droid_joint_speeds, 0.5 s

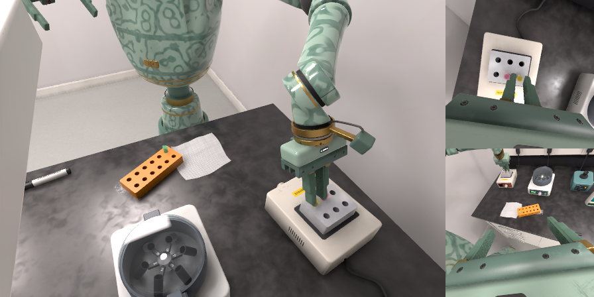R joints 72 41 -48 133 -122 83 -11, 377 -28 334, 25 75 -62, 95 -30 2, 110. L joints 91 67 -101 67 -125 77 34, 519 603 117, 21 27 -94, 77 -64 -1, 17. Torso joints 410. Camera 870 557 540, -67 -28 -69, -36 93 -2

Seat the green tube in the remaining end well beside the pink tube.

[0.00, 0.00, 0.00, 0.00, 0.00, 0.00, 0.00, 0.00, 0.13, 0.08, -0.01, 0.75, -0.32, 0.39, 0.49, 0.77, 0.000]
